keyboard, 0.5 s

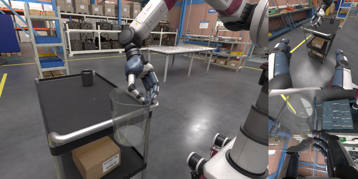R 45 200 401, 25 68 -69, 87 15 46, 0, tips 0 -9 144, 23 6 146, 0 6 146, -23 4 145. L 358 135 279, -88 32 35, 40 10 91, 126, tips 0 76 145, 23 -74 147, 0 -74 147, -23 -74 147. Camera 1230, 2 39 92, 100 -4 0

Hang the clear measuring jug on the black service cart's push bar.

R> d5 f68 s6 i9 j7
